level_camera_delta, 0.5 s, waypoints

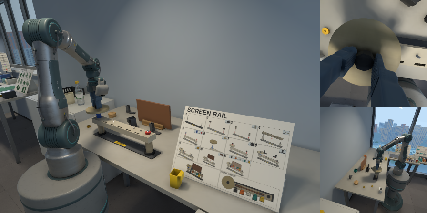R -397 395 1177, 0 100 0, 68 0 -73, 33. Base. Camera 588, -2 34 94, 100 7 0

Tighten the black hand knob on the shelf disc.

R480500497500642499489 B500500500
